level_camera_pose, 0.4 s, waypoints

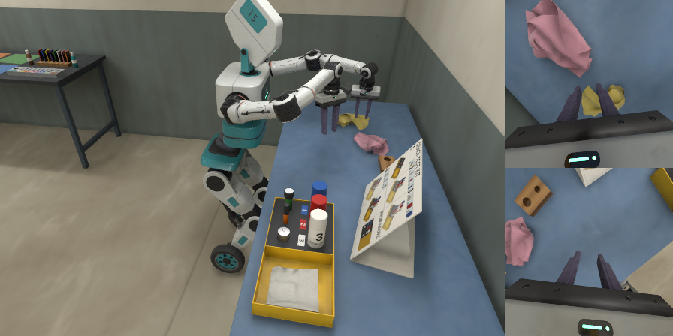R 323 712 1314, 5 99 -9, -89 0 -46, 42. L 542 776 1581, 8 97 21, -96 2 29, 38. Base. Camera 888, -1 57 82, 100 1 0
R581678578505599491411500454042 L636694645508597521404502529038 B500500500

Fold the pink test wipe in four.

R582680578503600491404500472042 L639702643521595521426502567038
